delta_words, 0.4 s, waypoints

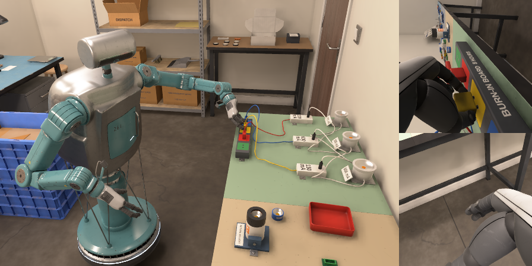R -292 843 936, 45 68 58, 60 26 -76, 96, tips 15 -12 123, 21 106 124, 4 106 125. L 195 742 1338, 66 71 -22, 23 9 97, 12, tips 9 -33 121, 14 -77 124, 6 -45 62. Base. Camera 1591, -1 50 87, 100 3 0

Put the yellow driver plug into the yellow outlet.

R right 2 tipaway 0 L right 2 down 20 tipleft 1 close 12t513457475i512560468m500499499 B500500500
